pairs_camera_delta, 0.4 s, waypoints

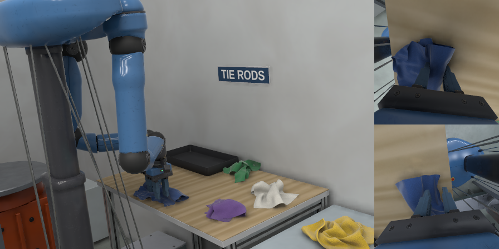R -102 281 1749, 10 97 21, -80 20 -57, 30. L -145 277 1913, 10 97 22, 79 -21 58, 34. Base. Camera 1544, -9 -97 -22

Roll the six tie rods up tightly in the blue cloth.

R: position x=-4 y=+8 z=+7 grip=-3 | L: position x=+0 y=+2 z=+0 rotation rx=+0.0 ry=+0.0 rz=-0.1 grip=-5
